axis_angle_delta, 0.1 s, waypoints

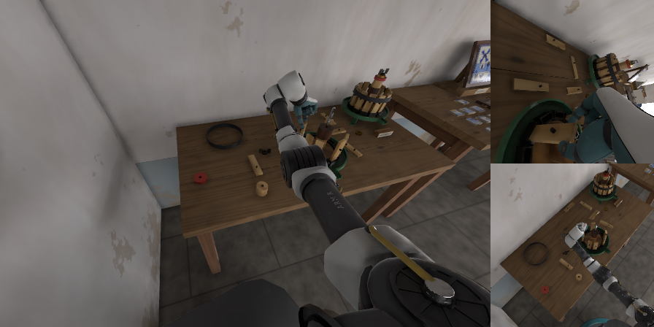R 588 -570 183, -30 -21 -93, 56 -83 0, 17, tips 15 23 125, 15 66 126, 7 44 66, -10 42 59, -21 40 53. Base. Head -26 43. Camera 97 -41 632, 61 -32 -72, -44 -90 2

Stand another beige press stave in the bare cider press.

rotation: 0.85 -0.53 -0.03 0.5; gripper: 0.2; thumb: 0.0 0.4 -0.1; index: 0.0 -0.3 -0.1; middle: 0.0 0.0 -0.1; ring: 0.0 0.0 0.0; little: 0.0 0.1 -0.1
base: 0.0 0.0 0.0
head: 0.1 0.0
